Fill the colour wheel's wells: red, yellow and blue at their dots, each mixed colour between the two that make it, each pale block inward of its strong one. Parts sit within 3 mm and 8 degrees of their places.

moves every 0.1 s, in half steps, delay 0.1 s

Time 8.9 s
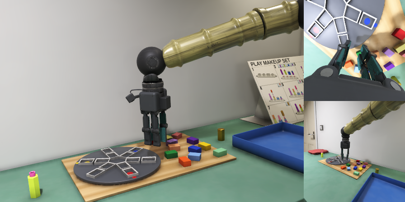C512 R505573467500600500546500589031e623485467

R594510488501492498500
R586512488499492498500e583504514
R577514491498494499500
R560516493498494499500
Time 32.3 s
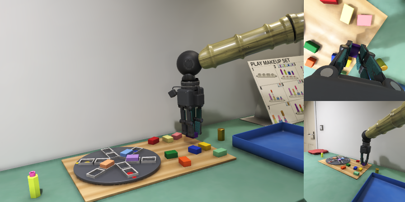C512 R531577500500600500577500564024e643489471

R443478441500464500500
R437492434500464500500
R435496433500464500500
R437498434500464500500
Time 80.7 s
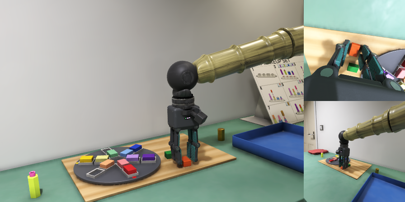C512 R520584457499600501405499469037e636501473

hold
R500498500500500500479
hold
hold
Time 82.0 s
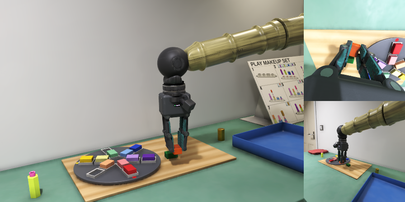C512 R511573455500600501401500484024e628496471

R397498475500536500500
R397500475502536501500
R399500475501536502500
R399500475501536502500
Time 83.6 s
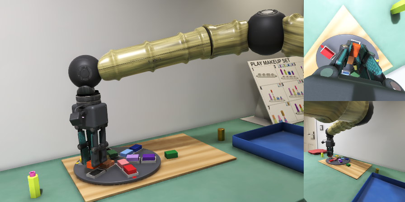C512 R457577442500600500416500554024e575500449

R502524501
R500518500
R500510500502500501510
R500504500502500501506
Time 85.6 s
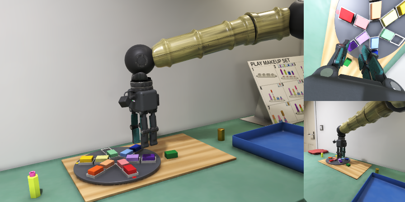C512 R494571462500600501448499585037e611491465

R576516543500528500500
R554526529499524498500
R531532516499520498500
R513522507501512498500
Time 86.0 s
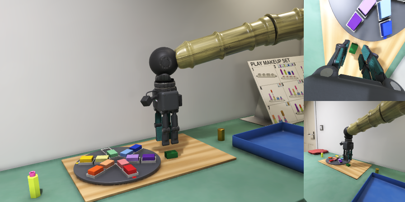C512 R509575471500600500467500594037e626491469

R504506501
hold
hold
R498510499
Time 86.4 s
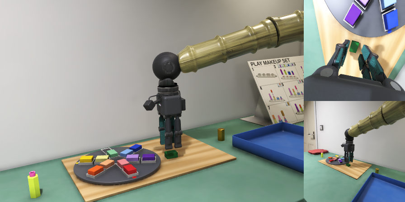C512 R511577472500600501472500596037e627492470

R499522498
R499528498
R501526498
R500520500
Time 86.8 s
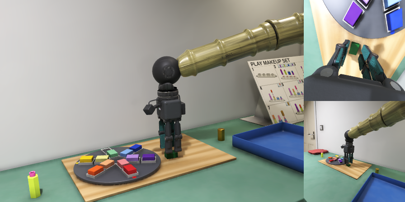C512 R511581472501600501472500596037e626494470

R500512500
hold
hold
R498498499500500500479
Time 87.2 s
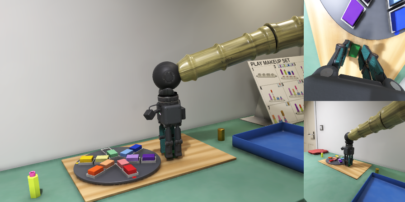C512 R511584472501600501472500596037e626495470

hold
hold
R501500498
hold
R500500500
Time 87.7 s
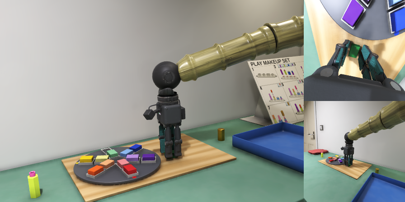C512 R511584472501600501472500596035e626495470

hold
hold
R500496500
R500484500
R500468500500496500490
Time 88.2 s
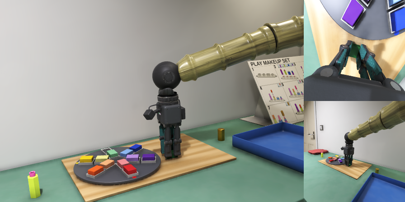C512 R511584472501600500472500596024e626495470

R496462499500486500500
R492466500500476500500
R481472503500468500500
R469474506500464500500
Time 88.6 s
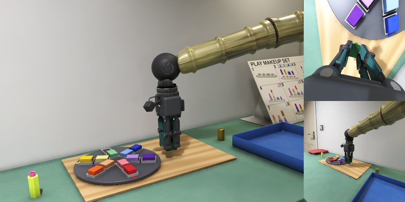C512 R510577472500600501460500592023e625492469

R463480507500464500500
R461488506500464500500
R457492507500462500500
R456494509500462500500
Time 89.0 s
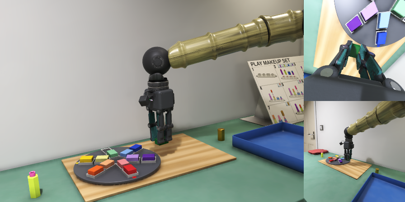C512 R503573474501600500439500579023e620493468

R456498509501462502500
R459500508501464502500
R459500508500464500500
R457498507500464500500
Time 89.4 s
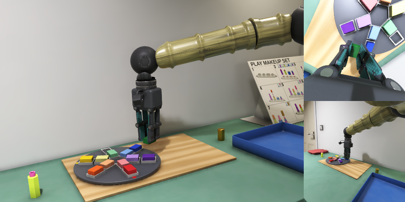C512 R492572476500600500417500556023e609496466

R457500507502462501500
R459500508502462501500
R459500508499462502500
R456500509499464502500
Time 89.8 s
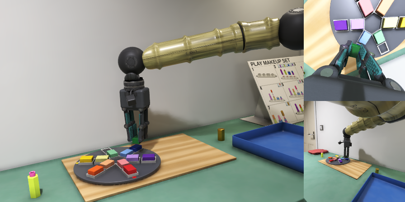C512 R483572478500600500405500531023e600499463

R457500507502464501500
R459500508502464501500
R459500508500464500500
R459502508500462500500
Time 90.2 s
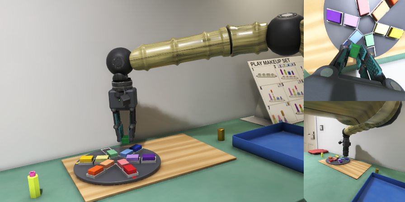C512 R475572479500600500400500507023e593502460

R457502507502462501500
R457504507501464502500
R459506508499464502500
R465508507500464500500
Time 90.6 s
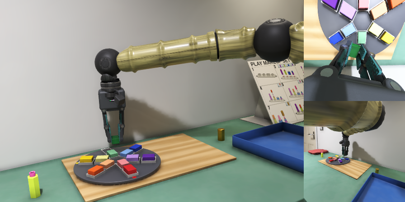C512 R466573481500600500402500479023e582505455

R474508505502468501500
R481510501502474501500
R491508502501484502500
hold
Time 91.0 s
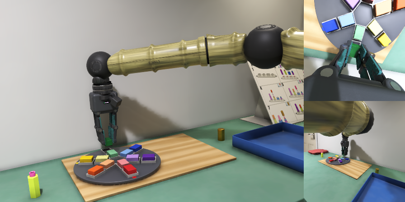C512 R460575482500600500410500455023e575509450

hold
hold
hold
hold
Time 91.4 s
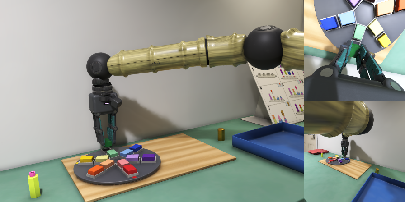C512 R459576482499600501411499454023e575509450

R501508498
R501518498
R501524498
R501522498
R501518498
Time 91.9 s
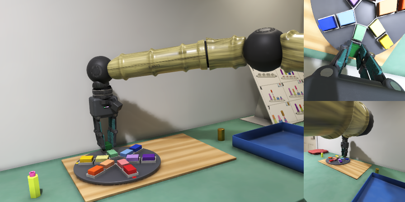C512 R460579482499600500411499455023e575511451

R500512500500500500510
R500506500498500499506
hold
hold
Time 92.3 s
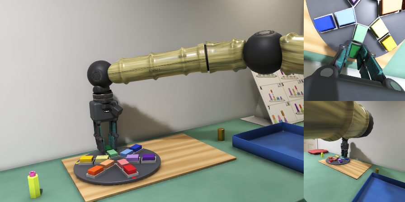C512 R460582482499600500411499455030e575513451

R500496500
R500486500
R501470498
R505450495
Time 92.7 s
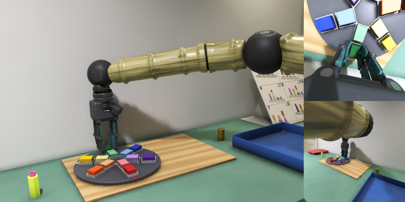C512 R460580482499600500411499455030e575512451

R511436489502500501540
R525428476501500498540
R541426461501500498540
R555432450500500500540
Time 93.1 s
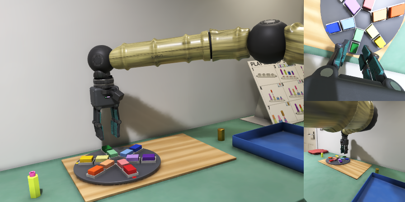C512 R462568479499600501411500455050e580504452

R565442441498500499540
R571454434498500499528
R574462431
R577468429
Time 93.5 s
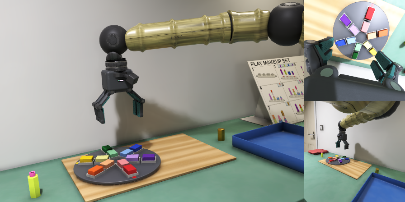C512 R475555467499600501411499454111e595493459

R577472429
R575476429
R575482427
R572486432
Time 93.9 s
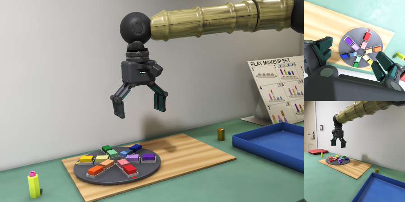C512 R494549450498600501411499454112e615485465

R566488439e549490511
R550492451
R536496466
R519498482
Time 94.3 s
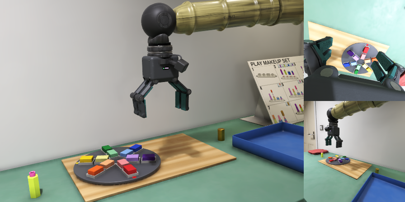C512 R505547439498600501411499454112e622483466

R506500493
hold
hold
hold
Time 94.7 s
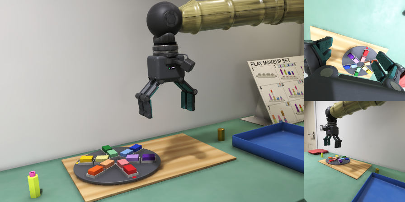C512 R508547437499600500411499454112e624483467

hold
hold
hold
hold
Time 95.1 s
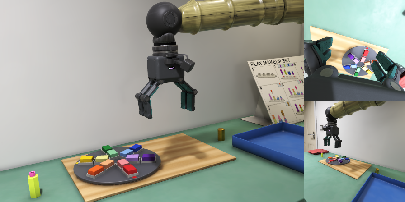C512 R508547437499600500411499454112e624483467

hold
hold
hold
hold
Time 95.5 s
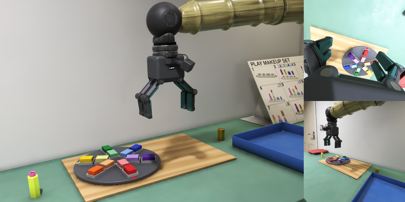C512 R508547437499600500411499454112e624483467

done
